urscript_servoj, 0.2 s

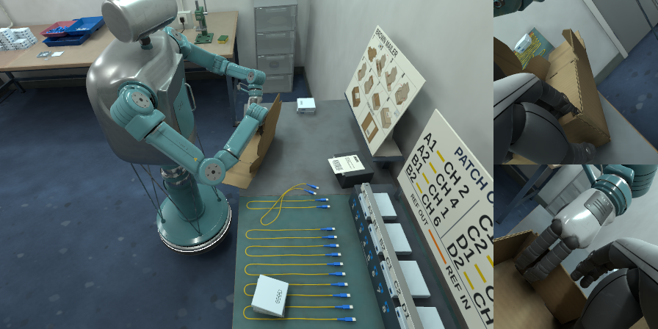R joints 47 17 -52 98 58 -63 -28, 459 49 871, 12 18 -98, 14 97 20, 74, tips 15 -1 124, 21 87 126, 4 89 125. L joints 43 39 -50 104 82 -70 -51, 405 108 830, -1 -7 -100, 9 99 -7, 16, tips 15 -31 124, 22 -62 125, 4 -62 126. Torso joints 291. Base. Camera 456 -878 1621, -7 68 -73, 100 2 -7
servoj([0.8240, 0.2889, -0.9085, 1.7188, 1.0206, -1.0970, -0.4845]) # right
rq_move(58) # right
set_thumb([0.015, -0.001, 0.124]) # right
set_index([0.021, 0.087, 0.126]) # right
set_middle([0.004, 0.089, 0.125]) # right
servoj([0.7503, 0.6838, -0.8698, 1.8229, 1.4347, -1.2270, -0.8920]) # left
rq_move(213) # left
set_thumb([0.015, -0.031, 0.124]) # left
set_index([0.022, -0.062, 0.125]) # left
set_middle([0.004, -0.062, 0.126]) # left
set_torso([0.291])
set_base([0.000, 0.000, 0.0000])

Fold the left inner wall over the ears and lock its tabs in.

servoj([0.8106, 0.2934, -0.9158, 1.7003, 1.0189, -1.0827, -0.5050]) # right
rq_move(50) # right
set_thumb([0.015, -0.002, 0.124]) # right
set_index([0.021, 0.089, 0.126]) # right
set_middle([0.004, 0.093, 0.125]) # right
servoj([0.7503, 0.6825, -0.8698, 1.8181, 1.4357, -1.2270, -0.8947]) # left
rq_move(215) # left
set_thumb([0.015, -0.030, 0.124]) # left
set_middle([0.004, -0.061, 0.125]) # left
set_base([0.000, 0.000, 0.0003])
